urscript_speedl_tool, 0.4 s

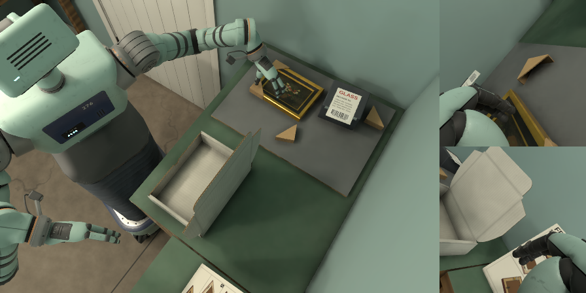R -324 749 132, 34 94 -3, 94 -34 -9, 81, tips 13 -10 103, 18 89 104, 3 90 105. L 117 866 628, 8 99 -10, -73 13 67, 79, tips 15 8 104, 18 -83 106, 3 -83 105. Base. Camera 925, -5 90 43, 100 5 0

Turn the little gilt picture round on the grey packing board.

speedl(in_tool([0.000, -0.002, -0.001, 0.00, 0.00, 0.00]), a=5) # right
rq_move(0) # right
set_thumb([0.000, 0.000, 0.000]) # right
set_index([0.000, 0.000, 0.000]) # right
set_middle([0.000, 0.000, 0.000]) # right
speedl(in_tool([-0.201, -0.059, 0.005, -0.24, -0.07, -1.13]), a=5) # left
rq_move(17) # left
set_thumb([-0.006, -0.011, 0.001]) # left
set_index([0.000, 0.000, 0.000]) # left
set_middle([0.000, 0.000, 0.000]) # left
set_base([0.000, 0.000, 0.000])
